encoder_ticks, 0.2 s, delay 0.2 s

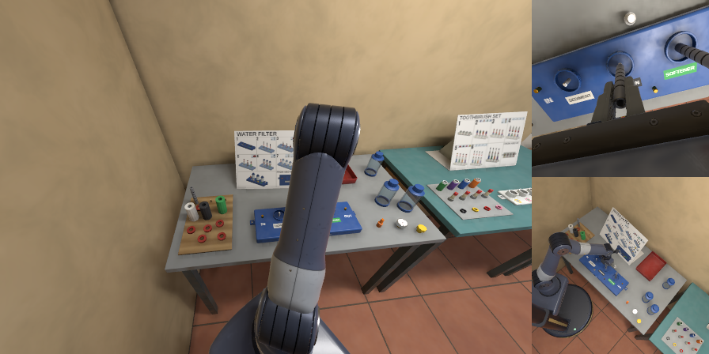R joints 55 36 88 0 56 -23, 315 -371 125, 0 0 -100, -54 -84 0, 15. Torso joints 527. Base. Camera 6 100 731, 58 -46 -67, -63 -78 0
2679,2462,3053,2046,2680,1788,15,527,0,0,2048

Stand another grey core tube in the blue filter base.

2679,2484,3063,2046,2648,1787,0,527,0,0,2048
